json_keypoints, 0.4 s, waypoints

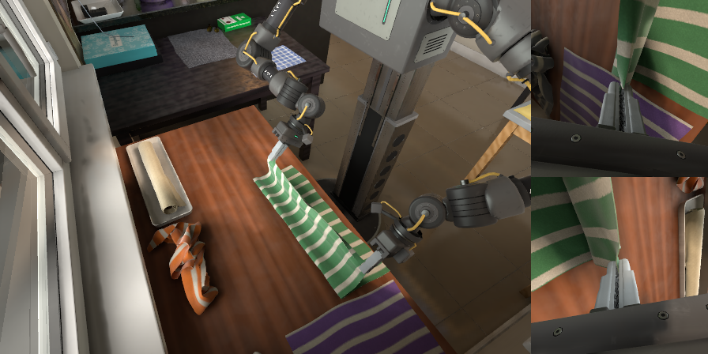R 413 6 894, 66 -2 -75, 75 -3 66, 2. L 413 458 892, 60 -2 -80, -80 3 -60, 3. Camera 783 602 1606, -32 -57 -76, -86 51 -1
{"right": {"points": [333.4, 8.6, 984.0, 404.4, 6.8, 886.7, 420.8, 6.1, 901.1]}, "left": {"points": [341.3, 460.5, 988.4, 403.6, 458.1, 885.2, 422.3, 457.4, 899.2]}}

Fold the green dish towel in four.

{"right": {"points": [329.9, 8.1, 980.3, 402.6, 6.1, 884.3, 417.5, 5.5, 897.7]}, "left": {"points": [337.0, 461.2, 984.8, 400.3, 458.8, 882.0, 420.9, 458.1, 898.0]}}
